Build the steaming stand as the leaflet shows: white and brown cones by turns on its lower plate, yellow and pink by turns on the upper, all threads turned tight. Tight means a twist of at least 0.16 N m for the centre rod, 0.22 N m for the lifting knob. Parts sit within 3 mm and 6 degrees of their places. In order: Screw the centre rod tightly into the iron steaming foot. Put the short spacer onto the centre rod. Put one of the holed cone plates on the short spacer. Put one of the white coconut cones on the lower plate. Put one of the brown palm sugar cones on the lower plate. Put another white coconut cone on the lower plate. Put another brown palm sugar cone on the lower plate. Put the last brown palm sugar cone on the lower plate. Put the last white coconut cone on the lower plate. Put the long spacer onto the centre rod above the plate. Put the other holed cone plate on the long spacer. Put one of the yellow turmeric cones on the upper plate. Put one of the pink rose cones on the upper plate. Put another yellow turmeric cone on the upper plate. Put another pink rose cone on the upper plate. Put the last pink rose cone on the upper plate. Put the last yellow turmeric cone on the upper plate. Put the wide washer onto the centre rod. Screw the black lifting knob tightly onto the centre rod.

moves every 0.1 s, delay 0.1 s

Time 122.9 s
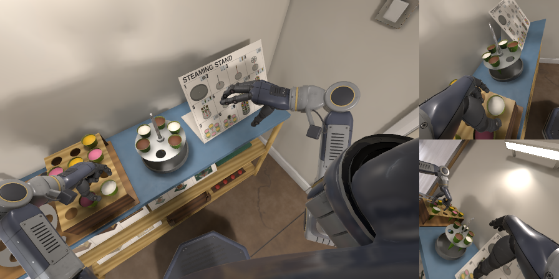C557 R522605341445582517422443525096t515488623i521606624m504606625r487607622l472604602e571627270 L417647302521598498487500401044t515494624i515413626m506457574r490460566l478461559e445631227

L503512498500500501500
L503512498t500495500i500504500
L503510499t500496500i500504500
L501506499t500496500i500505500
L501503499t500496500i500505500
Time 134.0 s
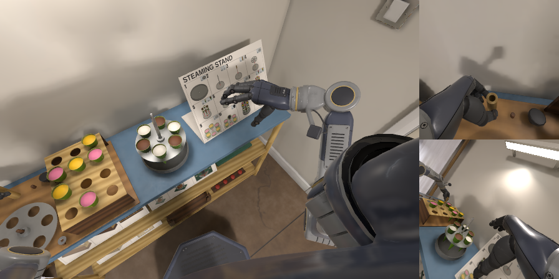C557 R522605341445582517422443525096t515488623i521606624m504606625r487607622l472604602e572627270 L321664302524585547589500454011t515475625i516441626m506457574r490460565l479461559e405615244

L501497499t502482495i503516494m500500497r500500497
L502485499m500500497r500500497l501499498
L503470500t502483496m500500497r500500497l500500498
L510458503500502499500
L519455506500504499500t502484496m500500497r500499497l500500498
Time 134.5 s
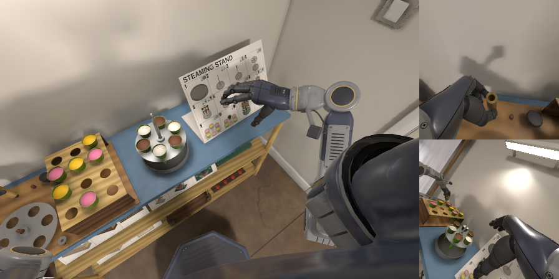C557 R522605341445582517422443525096t515488623i521606624m504606625r487607622l472604602e572627270 L321658302523585547589501455010t515474624i516441626m506456569r490460561l479460555e406616244

L530460510500505500500
L539469514500507500500m500500497r500499498l500499498
L544476516501508499500
L547479517501509499500t503484496m500499498r500499498l500499498
L548481518500509500500
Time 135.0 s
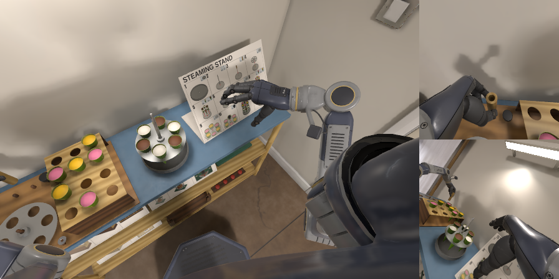C557 R522605341445582517422443525096t515488623i521606624m504606625r487607622l472604602e572627270 L338639308528585545584500446010t515474625i516441626m506456565r490459557l478459552e414620245

L548482518500509500500
L548482517500508499500m500499499r499498499
L547481517500508499500e510504498
L547481517500509499500
L547481517501509499500
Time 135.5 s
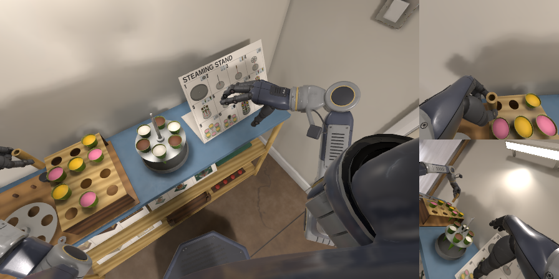C557 R522605341445582517422443525096t515488623i521606624m504606625r487607622l472604602e571627270 L364629318535585539575500434011t516474625i516441626m506455563r490457555l478459551e422624244

L547481517501509500500
L546481517500508500500
L546482517500508499500
L547481517500508499500
L547481516500508500500
